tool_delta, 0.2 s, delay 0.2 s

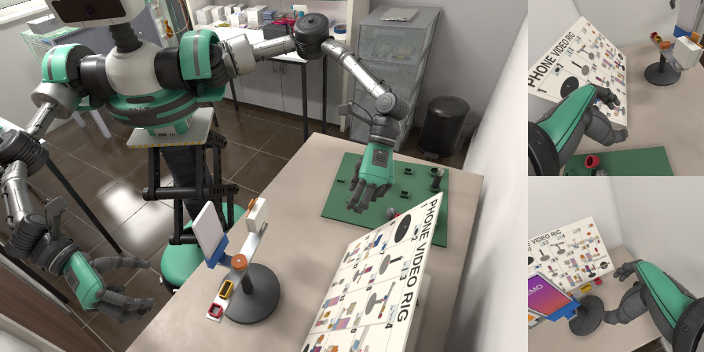R -291 509 281, 72 64 26, 33 1 -94, 72, tips 14 3 124, 24 90 126, 6 91 125, -10 40 66, -21 39 60. L 148 552 499, -31 95 4, 17 1 99, 50, tips 15 -14 125, 24 -79 126, 6 -79 125, -10 -40 66, -21 -39 59. Base. Camera 721, -8 68 73, 99 12 0

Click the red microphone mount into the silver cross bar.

R500500500t500500500i500500500m500500500r500500500l501500499 L456515511512504466499t500500500i500500500m500500500r500500500l500500500 B500500500
